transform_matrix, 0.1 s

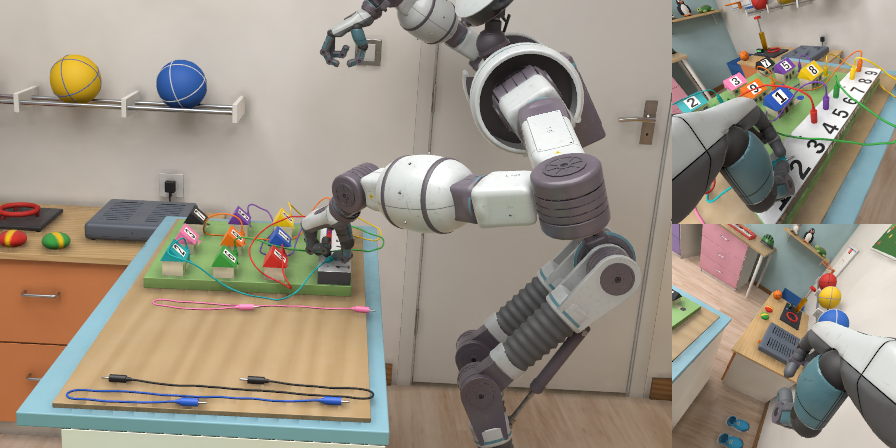R 525 -449 401, 0 0 -100, 100 0 0, 8, tips 24 39 134, 26 79 135, 9 55 93. L 472 296 68, -15 -30 -94, -89 46 -1, 0, tips 24 -43 133, 27 -71 135, 9 -54 85. Base. Camera 322 2113 688, 8 -96 -28, -99 -9 5
right matrix: -0.003 1.000 -0.003 0.525 1.000 0.003 0.004 -0.449 0.004 -0.003 -1.000 0.401; gripper: 0.008; thumb: 0.024 0.039 0.134; index: 0.026 0.079 0.135; middle: 0.009 0.055 0.093
left matrix: -0.439 -0.886 -0.151 0.472 -0.833 0.464 -0.303 0.296 0.338 -0.007 -0.941 0.068; gripper: 0.000; thumb: 0.024 -0.043 0.133; index: 0.027 -0.071 0.135; middle: 0.009 -0.054 0.085
base: 0.000 0.000 0.000

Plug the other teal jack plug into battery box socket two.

right matrix: -0.003 1.000 -0.003 0.525 1.000 0.003 0.004 -0.450 0.004 -0.003 -1.000 0.401; thumb: 0.024 0.038 0.133; index: 0.026 0.078 0.136; middle: 0.009 0.054 0.093
left matrix: -0.439 -0.886 -0.151 0.472 -0.833 0.464 -0.302 0.296 0.338 -0.007 -0.941 0.068; gripper: 0.002; thumb: 0.024 -0.042 0.133; index: 0.027 -0.073 0.135
